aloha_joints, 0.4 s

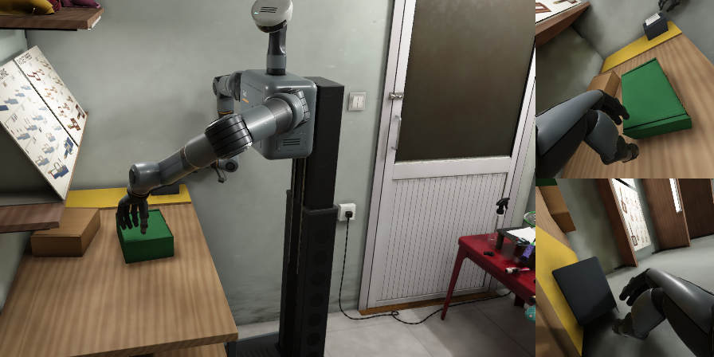R joints 3 86 -103 79 -69 -98 162, 245 -587 94, 68 -52 -51, 68 19 71, 35, tips 17 21 124, 26 72 124, 6 73 125, -13 40 67. L joints 74 57 -100 112 71 -27 9, 504 54 135, -4 5 -100, -37 93 6, 46, tips 17 -15 124, 26 -78 125, 6 -79 124, -15 -78 121. Torso joints 789. Base. Camera 636 1491 807, -34 -88 -34, -94 35 4
[1.295, 1.000, -1.740, 1.958, 1.241, -0.471, 0.160, 0.48, 0.017, -0.015, 0.124, 0.026, -0.078, 0.125, 0.006, -0.079, 0.124, -0.015, -0.078, 0.121, 0.057, 1.500, -1.792, 1.372, -1.205, -1.703, 2.824, 0.37, 0.017, 0.021, 0.124, 0.026, 0.072, 0.124, 0.006, 0.073, 0.125, -0.013, 0.040, 0.067, 0.789, 0.000, 0.000, 0.000]

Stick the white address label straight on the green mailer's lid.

[1.295, 1.001, -1.739, 1.963, 1.234, -0.474, 0.167, 0.49, 0.017, -0.015, 0.124, 0.026, -0.078, 0.125, 0.006, -0.079, 0.124, -0.015, -0.078, 0.121, 0.054, 1.498, -1.789, 1.389, -1.207, -1.712, 2.806, 0.37, 0.017, 0.020, 0.123, 0.026, 0.072, 0.124, 0.006, 0.073, 0.125, -0.013, 0.040, 0.066, 0.789, 0.000, 0.000, 0.001]
